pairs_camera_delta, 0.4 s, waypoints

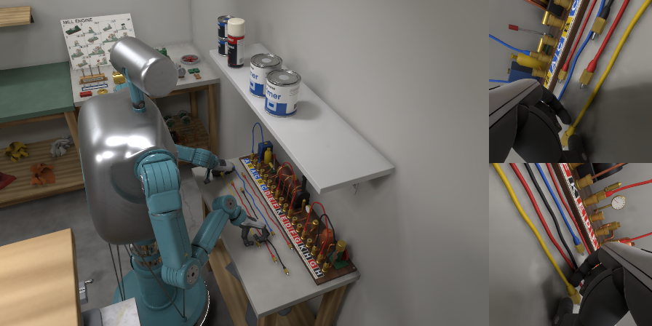R 46 310 1385, 11 95 28, 95 -19 26, 9, tips 17 30 106, 18 64 107, 7 43 74. L -102 54 1680, -18 43 89, -93 22 -29, 9, tips 17 -30 106, 18 -64 107, 7 -44 74. Base. Camera 1131, 3 -76 -65

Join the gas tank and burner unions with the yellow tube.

R: position x=+1 y=+0 z=+2 rotation rx=+0.0 ry=-0.1 rz=+0.3 grip=-7 thumb thumb_x=+0 thumb_y=+5 thumb_z=+0 index index_x=+0 index_y=-4 index_z=+1 middle middle_x=+0 middle_y=+0 middle_z=+0 | L: position x=-1 y=+2 z=+0 rotation rx=-0.1 ry=-0.1 rz=+0.3 grip=-7 thumb thumb_x=+0 thumb_y=-5 thumb_z=+0 index index_x=+0 index_y=+4 index_z=+1 middle middle_x=+0 middle_y=+0 middle_z=-1 | base forward=+0 left=+0 turn_left=+0.0
